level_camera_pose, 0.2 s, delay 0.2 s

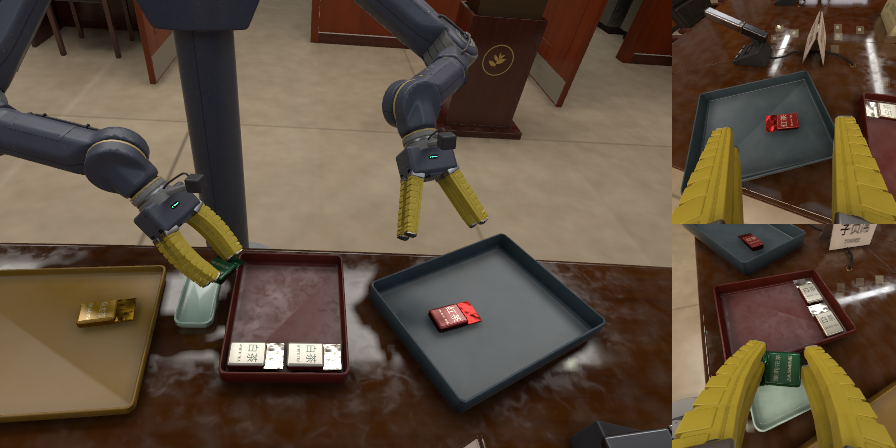R -154 570 532, 68 67 -29, -39 -1 -92, 47. L 226 498 574, 26 61 -74, -94 0 -34, 110. Camera 1426, 5 65 76, 100 -8 0
R461642383568567471461499408047 L556625393526561426406500466110

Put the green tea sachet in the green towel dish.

R460643383572566479472500404044
